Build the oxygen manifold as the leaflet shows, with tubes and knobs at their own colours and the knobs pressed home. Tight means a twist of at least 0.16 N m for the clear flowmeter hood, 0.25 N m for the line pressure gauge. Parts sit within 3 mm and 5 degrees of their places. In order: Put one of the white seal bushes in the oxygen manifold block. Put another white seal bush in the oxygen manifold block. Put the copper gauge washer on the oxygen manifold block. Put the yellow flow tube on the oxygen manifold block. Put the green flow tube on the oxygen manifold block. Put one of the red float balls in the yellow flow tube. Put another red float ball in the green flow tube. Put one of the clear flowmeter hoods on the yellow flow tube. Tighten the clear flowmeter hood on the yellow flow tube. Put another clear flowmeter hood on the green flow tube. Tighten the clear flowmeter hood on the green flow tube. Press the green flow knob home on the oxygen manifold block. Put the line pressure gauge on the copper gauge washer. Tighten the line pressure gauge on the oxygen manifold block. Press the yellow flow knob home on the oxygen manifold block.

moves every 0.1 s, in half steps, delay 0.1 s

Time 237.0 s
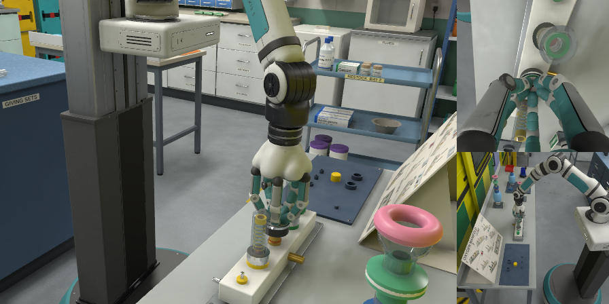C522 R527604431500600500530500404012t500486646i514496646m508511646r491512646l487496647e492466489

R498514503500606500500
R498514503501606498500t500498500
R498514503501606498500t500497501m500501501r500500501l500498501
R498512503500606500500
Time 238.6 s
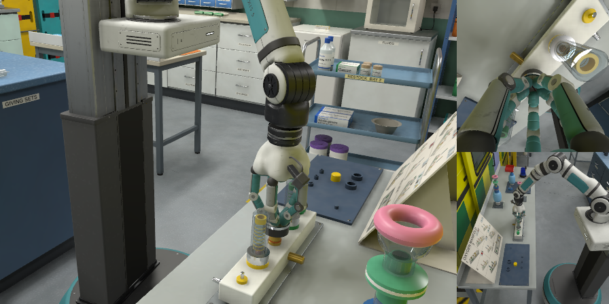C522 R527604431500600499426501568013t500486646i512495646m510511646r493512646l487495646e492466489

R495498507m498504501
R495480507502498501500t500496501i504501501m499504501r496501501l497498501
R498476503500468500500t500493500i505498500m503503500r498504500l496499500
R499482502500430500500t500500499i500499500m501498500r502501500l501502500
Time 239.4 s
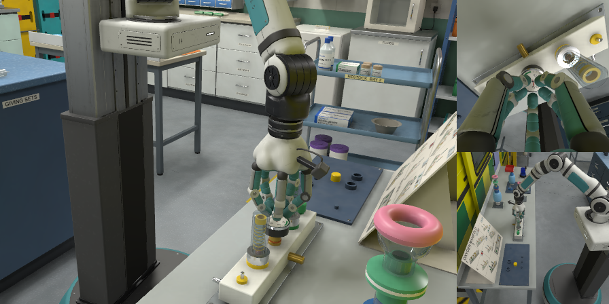C522 R527601431500600500407500537022t500481647i518495647m511515647r489515647l482494647e491463490

Rt500489499i511496500m507509500r493510500l489496500
Rt500489500i511496500m507510500r493510500l488496500
Rt500492500i508497500
Rt500496500i505498500
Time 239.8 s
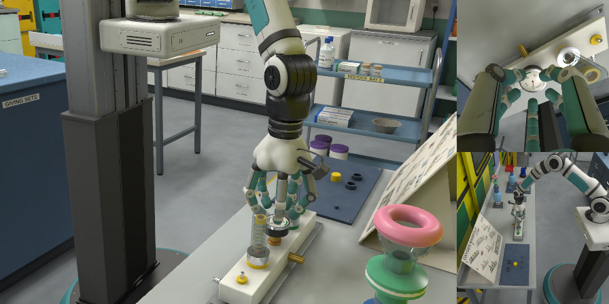C522 R527601431500600500407500537048t500468647i530490647m518525647r481525647l470490647e491463490

hold
Rl497499500
R502510504505500511500l497499500
R503526502510500524500l496499500
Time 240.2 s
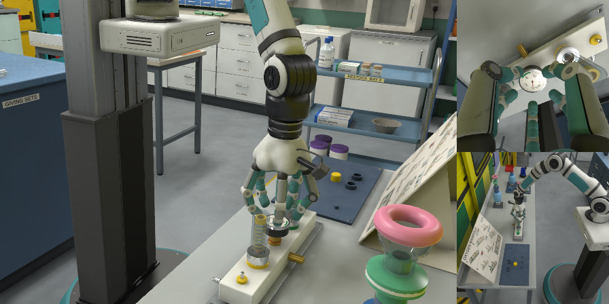C522 R527601431500600500407500537057t500464647i534489647m521529647r479529647l467489646e491463490

R504538501513498534500
R504540501514498536500
R502524501507500525500
R499506502l501501500
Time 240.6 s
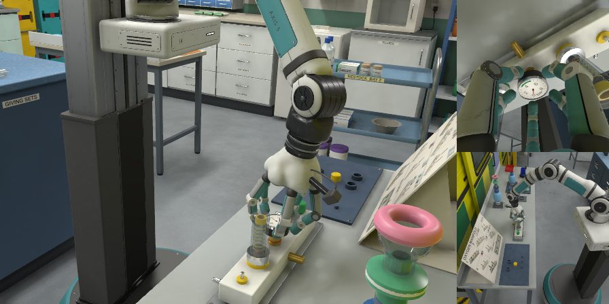C522 R528608431479597510409477535057t500464647i534489647m521529647r478529647l464488646e498478488

R498496503499500502500
R498498503t500501500i499501500m499499500r501499500l501500500
Rt500505500i495502500m497496500r503496500l503501500
Rl504501500
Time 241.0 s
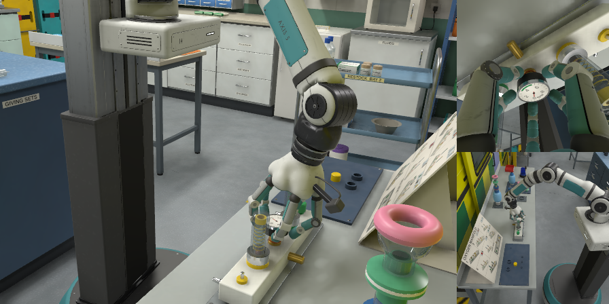C522 R527609431474596510411472535056t500464647i534489647m521529647r479529647l465489646e499481487

Rt500505500i495502500m497496500r503496500l504501500
Rt500500499i499500500m497495500r503496500l504501500
Rt500499499m500499499r501499499l504501500
Rm500500499r500500499l504502500
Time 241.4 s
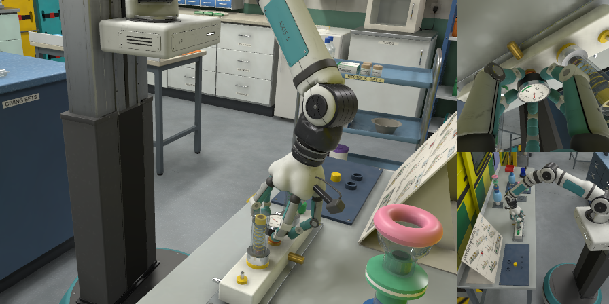C522 R527609431474596510411472535049t500467647i531490647m519526647r481526647l469490646e499481487

Rl504502500
Rt500508497i488504495m492490495r507491496l509503496
Rt500516494i476508489m485479489r514480490l521507490
Rt500523489i467511481m479472481r520472481l530510481
Ri468511481l530510481
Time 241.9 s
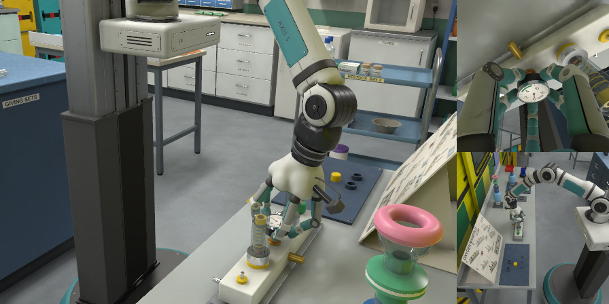C522 R527609431474596510411472535045t500468646i529490646m518524646r482524646l472491646e499481487

Rr519474482
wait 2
R500496500500514500500
R500496500500526500500
R498496499502530501500
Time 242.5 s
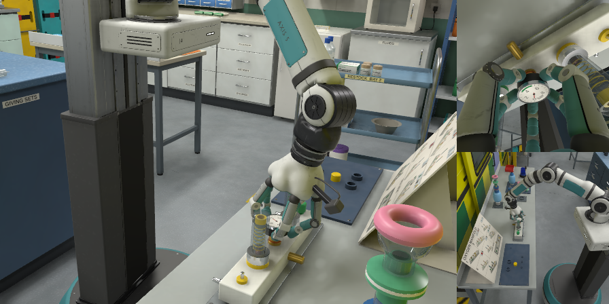C522 R527609431475596511412473539045t500469645i529490646m518524646r483524646l472491646e499481487

R498496499502528501500l529508483
R499496502500520500500
R499496502500512500500
hold
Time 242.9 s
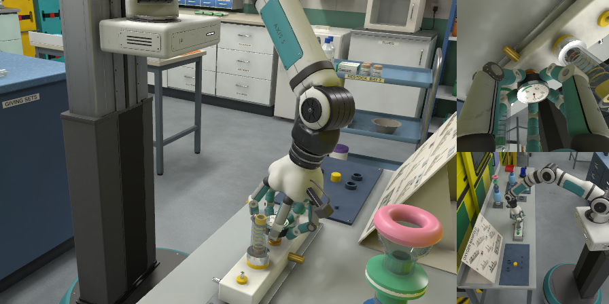C522 R527609431478596515420473554045t500469645i529490646m518524646r483524646l472492646e498482486

hold
Rt500516493i476509487m484480487r514479487l523506488
Rt500506498i491503497m494493497r505492497l508502497
Rt500499500i500500501m500500501r500500501l499500500
Ri501500500m500501500r500501500
Rm500500499r500500499
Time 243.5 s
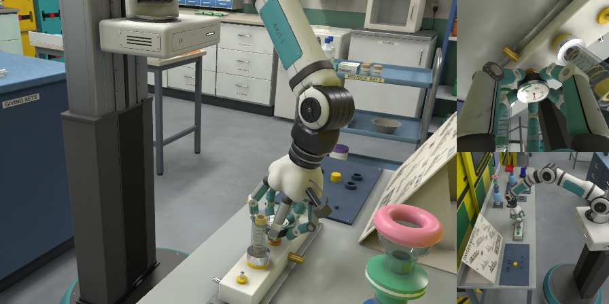C522 R527609431478596516421473555047t500467646i530489647m519525647r483525647l471491646e498482486

Rt500499500i500500499m500500499r500500499l500500499
Ri501500499m500501499r499500499l499499499
Rt500498499
R499498502500498500500
R499498502500490500500t500499500
R499498502500480500500t500501500
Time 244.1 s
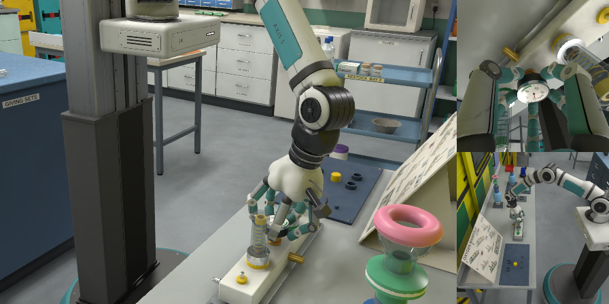C522 R527609431478596516421472555052t500465645i532489646m520527646r481527646l469491645e498483486

R500496503500474500500t500503500
R499498504500474500500
R498498503498480499500
R499498502498486499500
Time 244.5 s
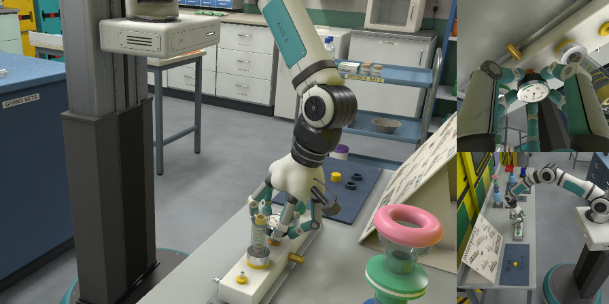C522 R527609431475596512413472541051t500467645i532489646m520527646r481527646l469490645e499482487

hold
Rt500501500
Rt500497502i500501501m499500501r500500501l499499502
Ri497502500m498497500r502497500l502500501
Rl503501501
Rt500499500i496501500m497496500r503496500l505501500
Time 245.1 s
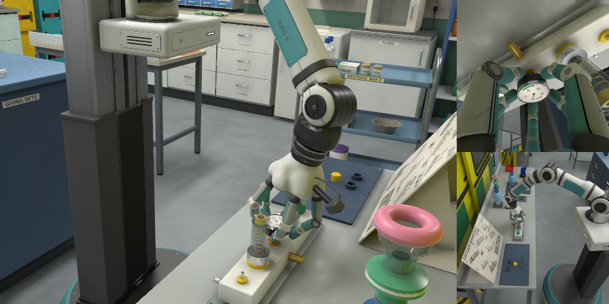C522 R527609431475596510411473536052t500464647i532490646m519527647r481526647l468490647e499481487

Rt500502500i499500500m499499500r501499500l502500500
Rt500511496i487504495m492489495r508489495l513504494
Rt500520492i476508488m485480487r515479487l525508487
Rt500523489i469510482m480474481r519473481l532510481
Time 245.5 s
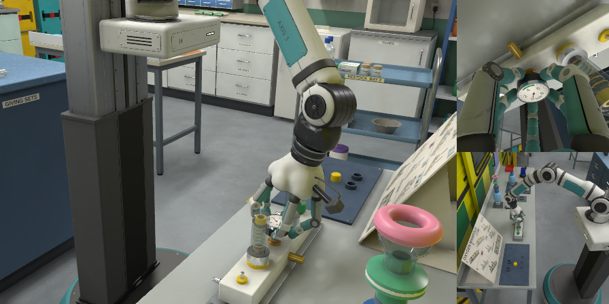C522 R527609431475596510411473536047t500467646i530490646m518525647r482524647l471490647e499481487

R499496502500498500500r519474481
Rl530510482
Rm482474482
hold
hold
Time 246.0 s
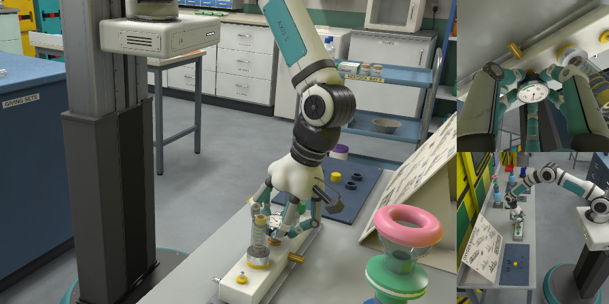C522 R527609431475596510410473535045t500468646i529491646m518524646r482524646l472491646e499480487

hold
hold
R499494502
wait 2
R499494502500514503500
R499494502500526503500
R499494502500530500500
R497494500500528500500i470511482m479476482l530508482
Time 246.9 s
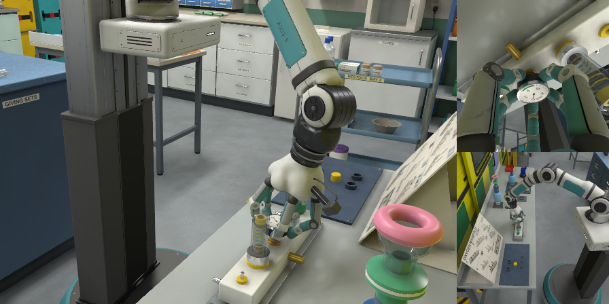C522 R527609431475596512414473543045t500468646i529489646m519523646r484524646l472492646e499481487

R497494500502520501500t500520490i471512483l530507482
R499494502502512501500i471514482m478477482r516473482l531506482
R499494502
hold
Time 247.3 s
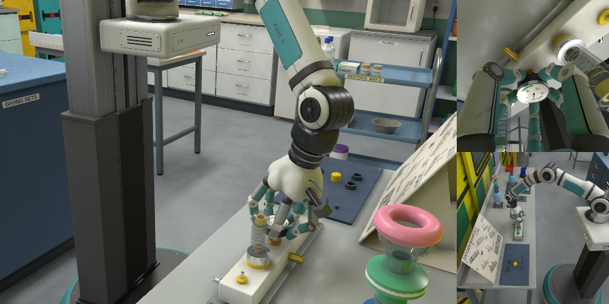C522 R527609431478596515421473555045t500469645i528489646m520523646r485525646l472493646e498482486

Ri472514482m477478482r515472481l531505482
hold
Rt500515493i478510488m483482487r512478487l524504487
Rt500505498i492504497m494494497r505492497l509502497
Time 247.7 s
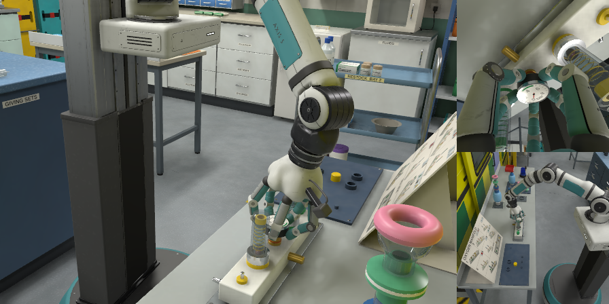C522 R527609431478596516421473555045t500469645i528489646m519523646r484525646l471492646e498482486

Rt500499500i500500501m501500500r500501500l500501500
Rl499500500
Ri501500500m500501500
Rt500499500r500500499l500500499
Ri501500499m500501499l500499499
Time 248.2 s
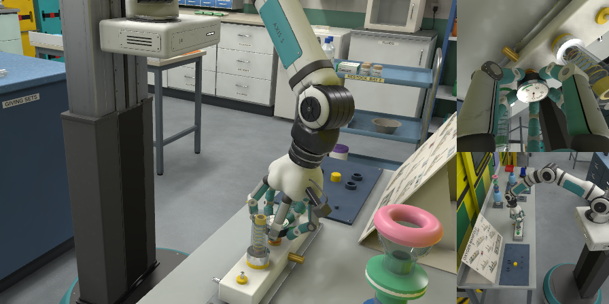C522 R527608431478596516422473556050t500466646i530488647m521525647r483527647l469492647e498482486

Rt500499499i501500499r500500499
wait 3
Rt500501500
Rt500502500
hold
hold
Rt500501500
R499500502
hold
Rt500501500
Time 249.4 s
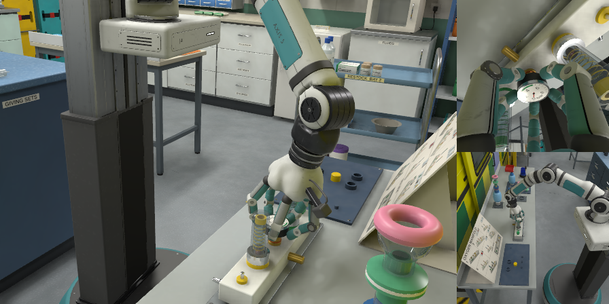C522 R527609431478596516422472556050t500467645i531488646m521525646r483528646l469491646e498482486

hold
Rt500501500
R498498503500494500500t500501500
R498498503500484500500t500501500r500500501
R498498503500476500500t500502500
R499498504500474500500
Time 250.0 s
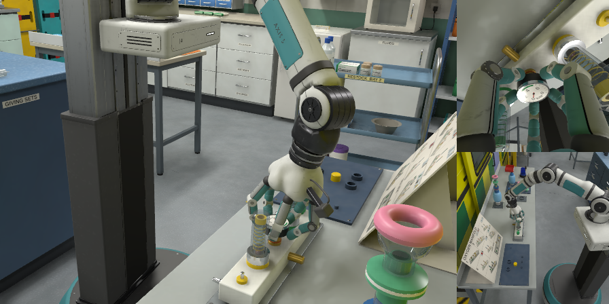C522 R527609431477596515419472551050t500467645i531488646m521525646r483528646l469491646e498482486

R499498504500476500500t500502500l500501500
R498498503500482500500t500502500r500500499
R499496502500490500500
hold
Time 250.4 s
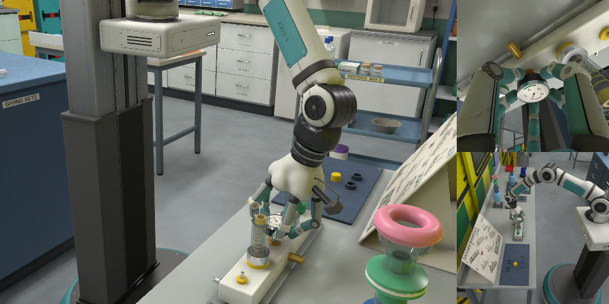C522 R527609431475596511411472537050t500466646i531488646m521525646r483528647l469492646e499481487

R498498503500498500500
Rt500500501i501502501m498502501r499498501l501498501
Ri498503501m497499501r500496501l504499501
R499498502
